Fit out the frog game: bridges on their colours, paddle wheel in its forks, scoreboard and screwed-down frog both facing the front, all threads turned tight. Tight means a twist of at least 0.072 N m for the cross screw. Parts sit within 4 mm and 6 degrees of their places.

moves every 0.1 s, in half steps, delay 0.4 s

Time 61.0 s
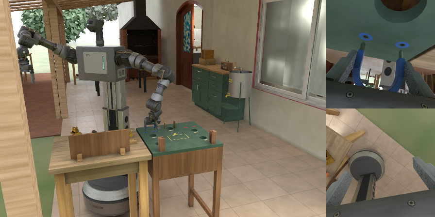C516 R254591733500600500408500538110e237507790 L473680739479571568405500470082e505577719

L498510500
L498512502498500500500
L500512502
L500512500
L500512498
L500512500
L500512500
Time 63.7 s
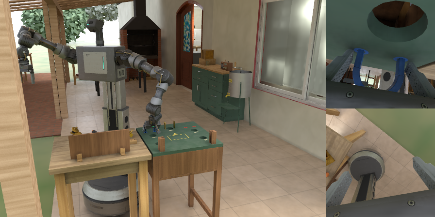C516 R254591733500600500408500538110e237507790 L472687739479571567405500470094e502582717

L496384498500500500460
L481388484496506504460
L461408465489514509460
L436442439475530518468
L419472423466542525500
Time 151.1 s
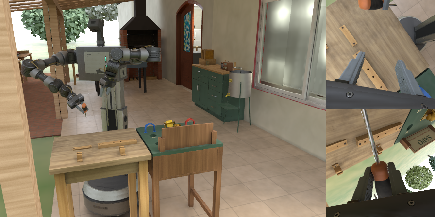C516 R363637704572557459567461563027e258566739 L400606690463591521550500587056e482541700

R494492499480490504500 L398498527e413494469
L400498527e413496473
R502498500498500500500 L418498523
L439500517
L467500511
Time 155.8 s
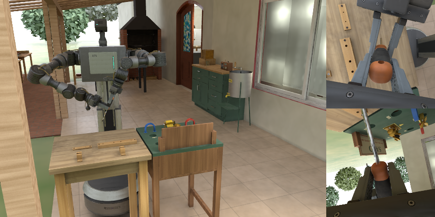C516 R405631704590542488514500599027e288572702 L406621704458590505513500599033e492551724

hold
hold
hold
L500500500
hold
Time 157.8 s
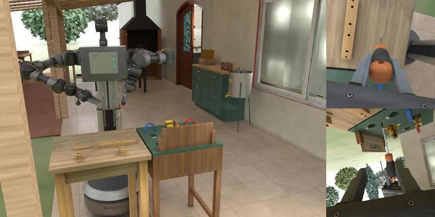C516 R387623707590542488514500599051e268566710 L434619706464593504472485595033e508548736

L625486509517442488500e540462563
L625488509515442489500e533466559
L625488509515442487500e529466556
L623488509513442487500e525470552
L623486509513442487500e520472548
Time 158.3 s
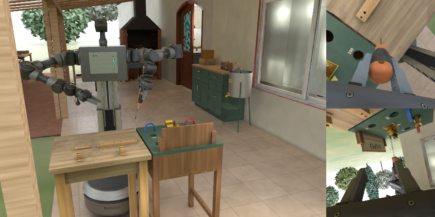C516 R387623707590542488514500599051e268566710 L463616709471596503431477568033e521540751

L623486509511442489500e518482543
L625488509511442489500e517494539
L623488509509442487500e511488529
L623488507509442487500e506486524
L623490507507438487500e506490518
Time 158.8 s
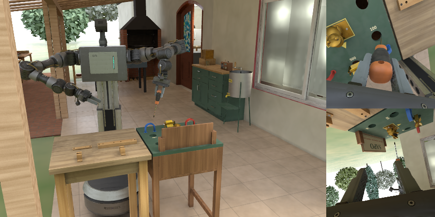C516 R387623707590542488514500599051e268566710 L493613711479598503405479525033e528533765

L619500508507432487500e507506511
L607518507507430485500e507514507
L581546505505438488500e506526499
L550570502503446490500e506534495
L524584500503454490500e508546497
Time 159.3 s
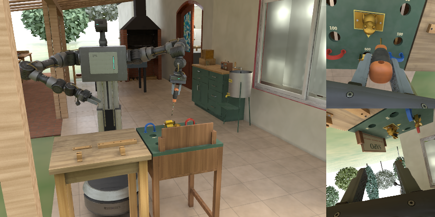C516 R387623707590542488514500599051e268566710 L522611714486599501404487475033e531531772

L508588499501456492500e505544494
L502588500499458492500e503548490
L500586500499458492500e501540490
L500576500499462494500e501540492
L500560500500470496500e501534494
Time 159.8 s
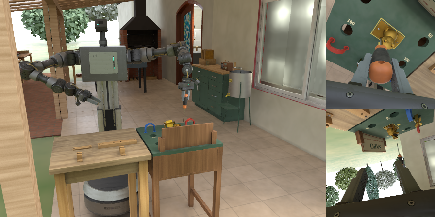C516 R387623707590542488514500599051e268566710 L537624715495600501426497433033e532537772

L500534500
L500510500498494498500
hold
L498496502500500500500
hold
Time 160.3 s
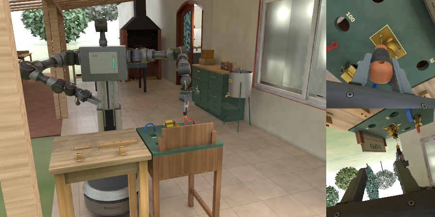C516 R387623707590542488514500599051e268566710 L537642715500600500449500414033e533547770

L500500500
hold
L502506500
L502514502
L502518502e502518502
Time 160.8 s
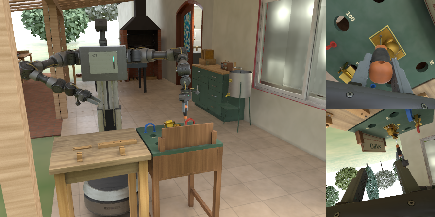C516 R387623707590542488514500599051e268566710 L537643715500600500450500414033e533548770

L502518500e500522500
L500514500500510500500
L500510500500522500500
L500510500500538500500
L500510500500552500500
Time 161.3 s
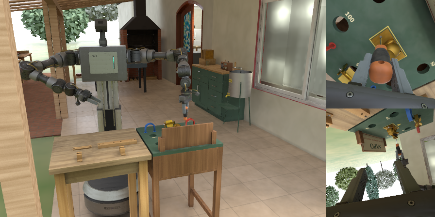C516 R387623707590542488514500599051e268566710 L537645715500600500450500414033e533549770

L500508500500580500500
L502508498500608500500
L502508498500626500500
L502508498500632500500
L502508498500634500500e502500500
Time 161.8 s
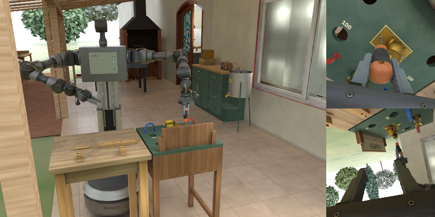C516 R387623707590542488514500599051e268566710 L537647715500600500428500431033e533552769

L502508498500634500500e502502500
L502508498500632500500e500506500
L502508498500634502500e502502500
L500508498500634500500e500504500
L500508498500634500500e502504502
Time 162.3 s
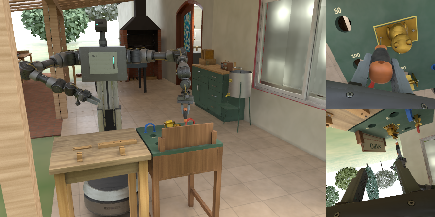C516 R387623707590542488514500599051e268566710 L537647714500600500404500526033e532550769

L500508500500632500500
L500508500500634502500e502504502
L500508500500634502500
L500508500500632502500e502504502
L500508500500634502500e502504502
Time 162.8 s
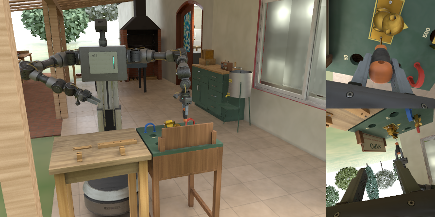C516 R387623707590542488514500599051e268566710 L537647714501600500478500598033e532550768

L500508500500634502500e502504502
L500508502500636502500e502506504
L500508502498634502500
L500508502498632502500
L502508502500632502500
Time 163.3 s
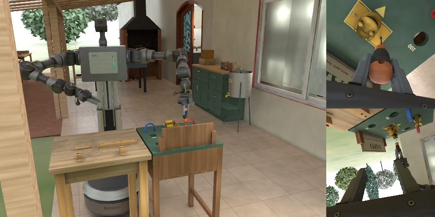C516 R387623707590542488514500599051e268566710 L537647714500600501577499564033e532550768

L500510500500634500500e502506502
L500510500500634500500e502510504
L502510502500634502500e502500502
L504510502500632502500
L502508500500594502500
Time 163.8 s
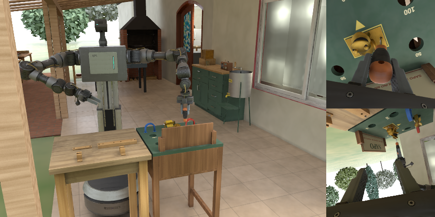C516 R387623707590542488514500599051e268566710 L537647715500600500593500462033e532550768

R502502500 L502508500500548500500
hold
hold
L500498500498450500500
L500490500498402500500
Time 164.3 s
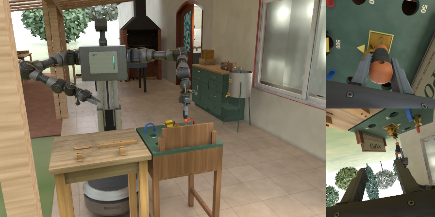C516 R387623707590542488514500599051e268566710 L537648715500600500523500403033e532549768

L500490498498368500500
L500492498500366500500
L498496498500366500500
L498498498500366500500
L500500498500366500500e500510502
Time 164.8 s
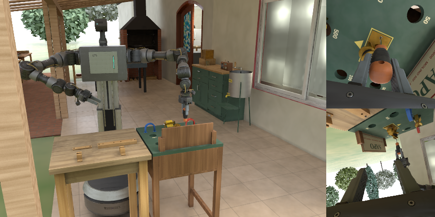C516 R387623707590542488514500599051e268566710 L537647715500600500557500418033e532549769

L502500500500366500500
L502500500500366500500
L502500500500364500500
L500500500500362500500
L500500500500364500500e500508504
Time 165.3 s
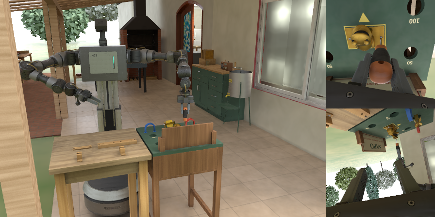C516 R387623707590542488514500599051e268566710 L537646714500600500599500514033e533553770

L502498500500366500500
L502498500500366500500
L502498500500364500500e500504502
L500500500500366500500e500500500
L500500500500364500500
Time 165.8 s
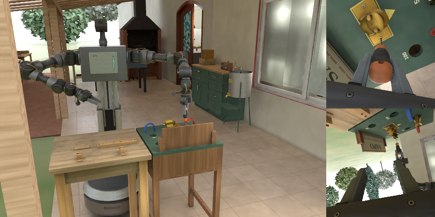C516 R387623707590542488514500599051e268566710 L537647714500600500532500595033e533556771

L500500502500364500500e500494502
L500500502500364500500
L500498502500366500500
L498500502500364500500e500502502
L500500502500372500500
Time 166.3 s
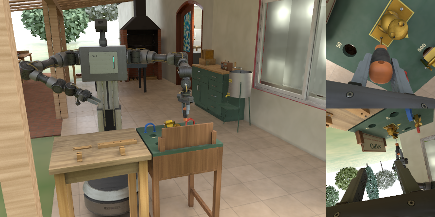C516 R387623707590542488514500599051e268566710 L538647714500600500429500570033e533557771

L500504500500412500500
L500510502
L498512500500498500500
L500510500500522500500e499496494
L500506498500562500500e497490494
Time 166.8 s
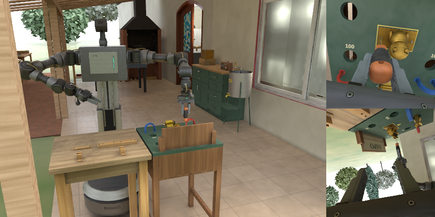C516 R387623707590542488514500599051e268566710 L538647714500600500404500472033e533557771

L502506498500602500500
L502506498500626500500
L502508498500636500500
L500508498500636500500e498488496
L500508498500636500500e495484494
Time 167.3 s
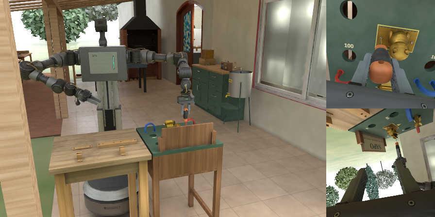C516 R387623707590542488514500599051e268566710 L537648715500600500401500487033e533557770

L500508498500636500500e500492496
L500508498500636500500e502494498
L500508498500638502500e500494496
L500508500498636502500e500488500
L500508500498636500500
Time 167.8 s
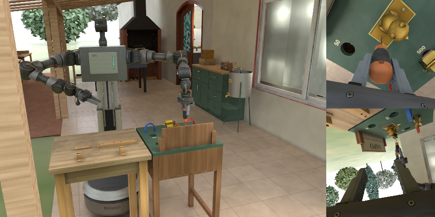C516 R387623707590542488514500599051e268566710 L537648714500600500442500581033e533554769

L500508500498636500500
L500508500500636500500
L500508500500636500500
L500508500500638500500e500508502
L500508500500636502500
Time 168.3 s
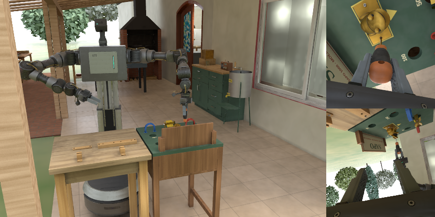C516 R387623707590542488514500599051e268566710 L537648714500600500546500589033e532551768

L502508502500636502500
L502508502500638502500e504498504
L500508502500638500500e505504506
L500508500500636500500
L502508500500636502500
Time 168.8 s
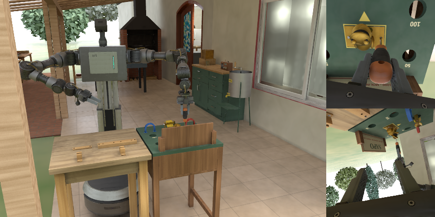C516 R387623707590542488514500599051e268566710 L537648714500600501600500500033e532551768

L504508500500628502500
L502508500500586502500
L502508500498540500500
hold
hold
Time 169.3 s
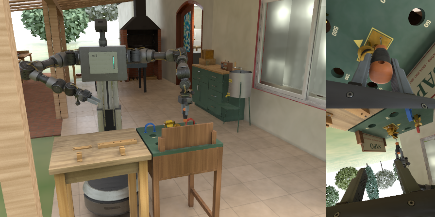C516 R387623707590542488514500599051e268566710 L537648715500600501544500410033e532550768

hold
L500500498500452500500
L500492498500404500500
L500490498498370500500
L500492500498366500500
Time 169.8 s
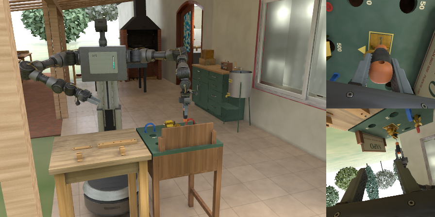C516 R387623707590542488514500599051e268566710 L537648715500600500519500402033e532549768

L498496502498364500500
L498498500500364500500e502510502
L500500498500364500500
L502500496500366500500
L502500498500366500500
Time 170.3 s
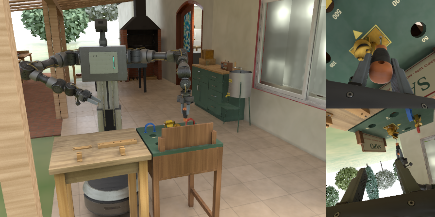C516 R387623707590542488514500599051e268566710 L537647714500600500585500447033e533551769

L502500500500364500500
L500500502500364500500e502508500
L500500500500364500500
L500498498500364500500
L502500500500364500500
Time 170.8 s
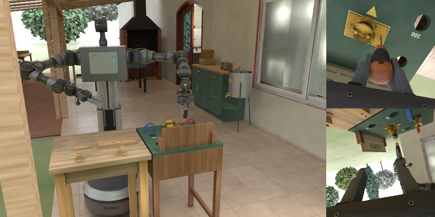C516 R387623707590542488514500599051e268566710 L537647714500600500585500552033e533554770

L502500502500364500500e502504500
L502500502500366500500
L500498500500364500500e500498498
L500500502500364500500e500500502
L500498500500364500500e500496500
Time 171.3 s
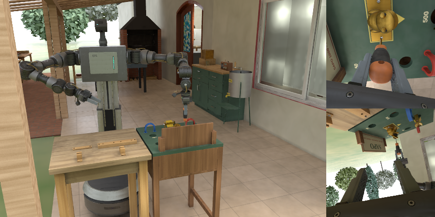C516 R387623707590542488514500599051e268566710 L537647714500600500490500599033e533557771

L500498502500366500500
L498498502500366500500e500502504
L498502504500372500500e502500500
L500504500500412500500
L500510500
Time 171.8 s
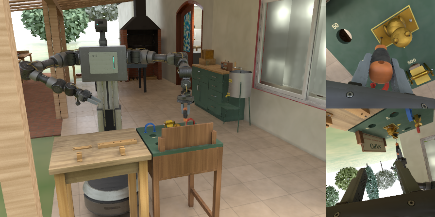C516 R387623707590542488514500599051e268566710 L538647714500600500406500535033e533557771

L500512500500500500500
L500510500500522500500
L500508500500562500500
L502508498500600500500e498492496
L502508498500626500500e498484496
